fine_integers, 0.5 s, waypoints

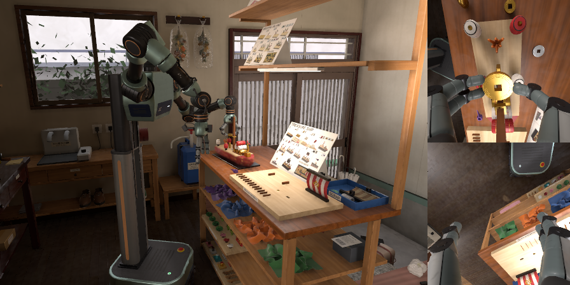R 410 -361 243, 0 0 -100, 0 100 0, 126, tips 0 -75 146, 12 74 147, -12 74 147. L 432 418 161, 0 0 -100, 87 49 0, 42, tips 0 30 130, 12 -29 130, -12 -29 130. Base. Camera 680 -1544 593, -18 96 -24, 98 18 -1
41018,-36079,24295,10,-31401,-7,12610,0,-7490,14558,1152,7365,14673,-1152,7365,14673,43237,41847,16077,-15940,-27071,-19,4221,0,3004,12980,1151,-2907,13041,-1152,-2947,13032,0,0,0

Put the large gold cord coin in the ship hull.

41068,-36100,24264,9,-31391,-4,12610,0,-7487,14560,1152,7360,14675,-1151,7360,14675,42881,42437,11339,-15935,-27052,-41,2722,0,2801,12890,1152,-2656,12970,-1151,-2790,13036,12,-20,3
